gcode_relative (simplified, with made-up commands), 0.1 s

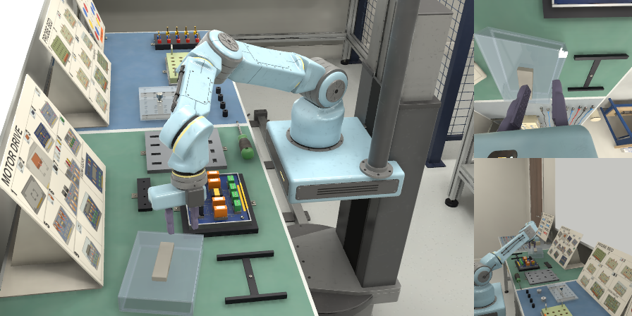R 473 524 98, -3 14 -99, -98 -20 0, 37. Base. Camera 562 1447 852, -16 -83 -54, -99 16 4

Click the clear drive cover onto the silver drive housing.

G91 G1 X10.3 Y11.1 Z2.7 A2.6 B0.2 C-7.1 S37.0
